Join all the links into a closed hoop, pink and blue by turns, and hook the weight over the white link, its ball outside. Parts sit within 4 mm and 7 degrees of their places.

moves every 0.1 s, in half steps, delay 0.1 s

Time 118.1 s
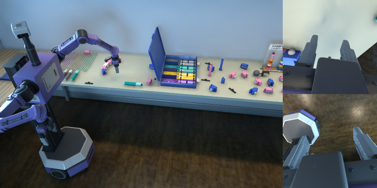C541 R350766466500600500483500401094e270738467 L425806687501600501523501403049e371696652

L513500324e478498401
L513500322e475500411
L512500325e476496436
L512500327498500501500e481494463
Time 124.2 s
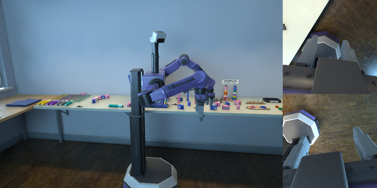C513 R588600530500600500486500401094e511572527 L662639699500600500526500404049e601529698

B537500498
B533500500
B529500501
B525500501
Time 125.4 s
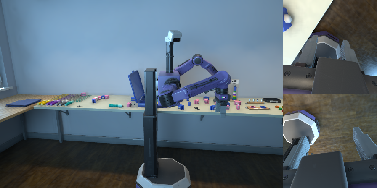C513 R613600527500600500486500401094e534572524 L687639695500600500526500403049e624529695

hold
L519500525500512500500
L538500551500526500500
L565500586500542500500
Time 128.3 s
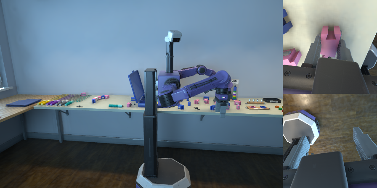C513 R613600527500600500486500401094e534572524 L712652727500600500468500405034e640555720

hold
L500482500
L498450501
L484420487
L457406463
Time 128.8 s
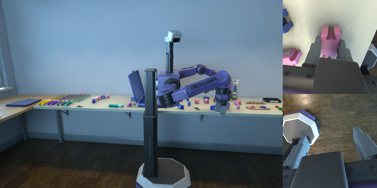C513 R613600527500600500486500401094e534572524 L712648727500600500468500405034e638550720

L423416434
L394442409e437382441
L375466395e431394431
L367482390e428410428
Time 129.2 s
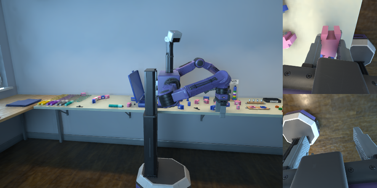C513 R613600527500600500486500401094e534573524 L700635716501600500468501405034e629531712

L376488397e431426435
L393490412e440444447
L423494438e457464463
L455498464e475482480
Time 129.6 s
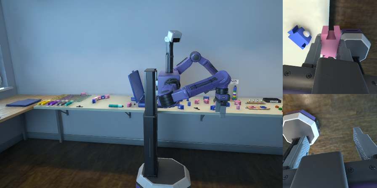C513 R613600527500600500486500401094e534572524 L681633700501600501468501405034e619520702

Le490494491
L494500496
hold
hold
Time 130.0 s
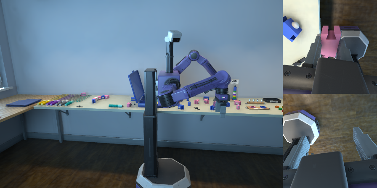C513 R613600527500600500486500401094e534573524 L677633697500600500468500405034e617519701

hold
B498500500
B494500500
B489500500
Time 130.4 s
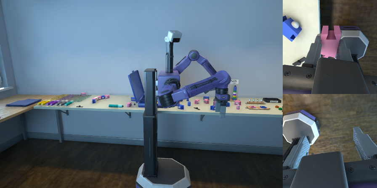C513 R612600527500600500486500401094e533573524 L676633697500600500468500405034e616519702

B485500499
B481500499
B476500499
B472500499
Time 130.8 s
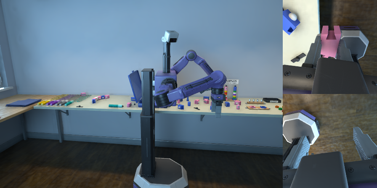C513 R604600528500600500486500401094e525572525 L669633698500600500468500405034e609519702

B468500499
B464500498
B459500498
B456500498
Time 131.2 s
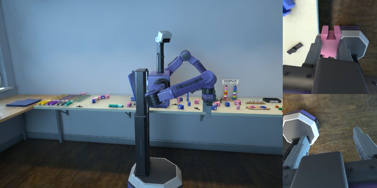C513 R589600530500600500486500401094e509573528 L654633700500600500468500405034e594519704

B452500498
B449500498
B446500498
B443500498
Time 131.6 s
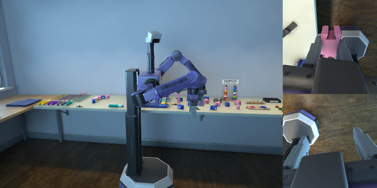C513 R567600532500600500485500401094e488573531 L633633702500600500467500406034e573519707

B439500498
B436500498
B434500497
B432500497
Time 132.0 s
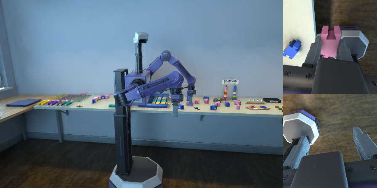C513 R540600536500600500485500401094e461573535 L607633705500600500467500406034e547519711

B430500497
B428500497
B427500497
B425500497
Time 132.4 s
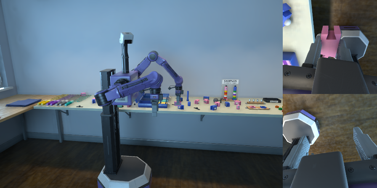C513 R509600540500600500484500401094e430573540 L577633709500600500466500406034e518519715

B424500497
B423500497
B423501497
B422501497
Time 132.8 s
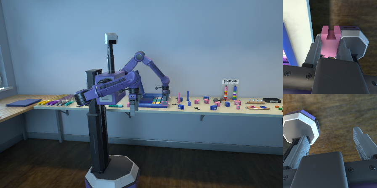C513 R476600545500600500483500401094e396573545 L546633713500600500465500406034e486519719

B422500498
B422500499
B422500498
B423500497
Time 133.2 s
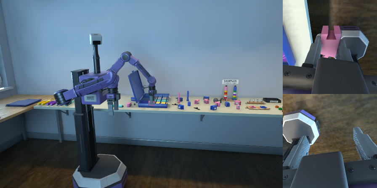C513 R442600550500600500482500402094e363573551 L514633718500600500464500407034e454519725

B424500497
B426500496
B427501497
B428500497
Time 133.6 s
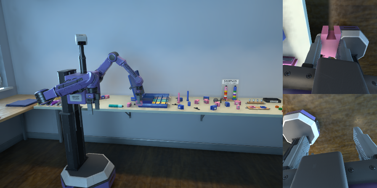C513 R410600556500600500481500402094e331573557 L483633722500600500463500407034e423519730

B430500498
B432500499
B435500497
B438500498
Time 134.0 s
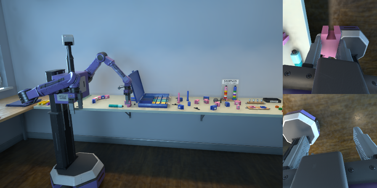C513 R381600561500600500481500402094e302573563 L454633727500600500463500407034e395519735

B441500498
B443500498
B446500498
B449500498
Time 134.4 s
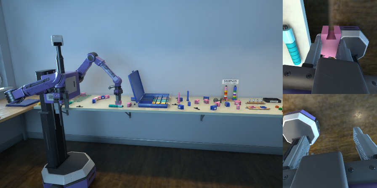C513 R356600565500600500480500402094e277573568 L431633731500600500462500407034e371519739

B453500498
B457500498
B461500498
B465500498
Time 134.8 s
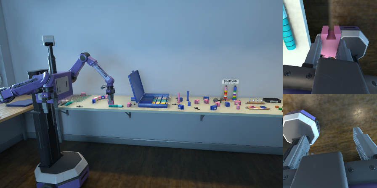C513 R337600569500600500480500402094e258573571 L413633734500600500462500408034e353519743

B469500499
B473500499
B477500499
B482500499
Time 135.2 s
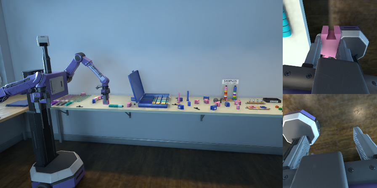C513 R325600571500600500479500402094e246573574 L401633736500600500462500408034e342519745

B486500500
B490500500
hold
hold
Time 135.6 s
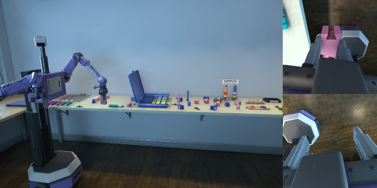C513 R321600572500600500479500402094e241573575 L397633737500600500461500408034e338519745

hold
hold
hold
hold
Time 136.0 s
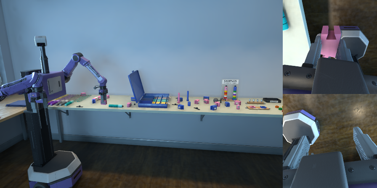C513 R321600572500600500479500402094e242573575 L397633737500600500461500408034e338519745

hold
hold
L485500526500506500500
L466500555500514500500
